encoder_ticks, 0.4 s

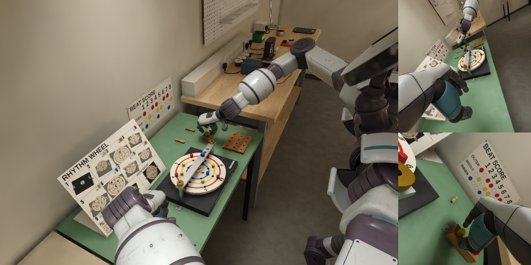R joints 122 53 -121 109 30 -57 69, 777 -301 58, 16 -32 -93, 98 17 10, 16, tips 22 33 153, 23 84 155, 9 54 93. L joints 133 82 -110 110 117 -58 -47, 605 389 214, 1 0 -100, -40 92 -1, 40, tips 22 -28 153, 34 -88 155, 9 -89 154. Torso joints 448. Base. Camera 246 748 923, 39 -70 -60, -89 -46 -4
3435,2651,666,3283,2391,1405,2830,16,22,33,153,23,84,155,9,54,93,3557,2979,801,3305,3378,1394,1517,40,22,-28,153,34,-88,155,9,-89,154,448,0,0,2048

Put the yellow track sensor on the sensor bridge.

3432,2647,668,3278,2390,1406,2831,9,22,37,153,24,79,155,9,54,93,3556,2979,801,3304,3378,1394,1517,41,22,-27,153,34,-89,155,9,-89,154,448,0,0,2048
